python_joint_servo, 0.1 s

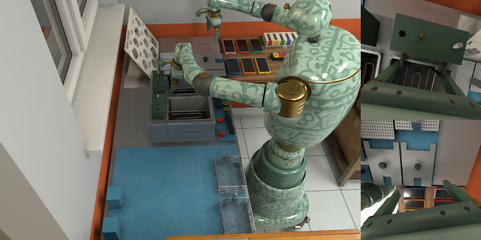R joints 78 38 -60 63 112 -125 19, 587 -340 192, 0 0 -100, 70 -71 0, 110. L joints 90 9 -97 61 98 -94 113, 620 91 147, 27 16 -95, 49 -87 0, 98. Torso joints 368. Base. Camera 20 1121 1226, 31 -59 -75, -89 -46 -1
right.servo_j([1.356, 0.656, -1.041, 1.101, 1.959, -2.174, 0.326])
right.gripper.move(0.110)
left.servo_j([1.566, 0.166, -1.684, 1.065, 1.717, -1.640, 1.964])
left.gripper.move(0.098)
torso.move(0.368)
base.move(0.000, 0.000, 0.000)

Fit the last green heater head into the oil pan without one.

left.servo_j([1.570, 0.167, -1.685, 1.071, 1.719, -1.645, 1.969])
